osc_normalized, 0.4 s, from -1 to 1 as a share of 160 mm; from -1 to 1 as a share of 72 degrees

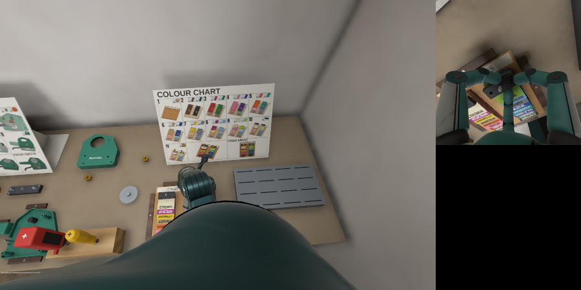R 323 119 24, 3 -8 -100, -73 -68 3, 26, tips 0 -23 136, 17 10 136, -18 11 136. Base. Head 9 57. Camera 98 11 723, 53 8 -84, 15 -99 0

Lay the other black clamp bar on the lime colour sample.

[0.000, 0.000, -0.008, 0.000, 0.000, 0.000, 0.86, 0.000, 0.000, 0.000, -0.002, 0.002, -0.001, 0.000, 0.000, 0.000, 0.000, 0.000, 0.000, 0.000, 0.000]
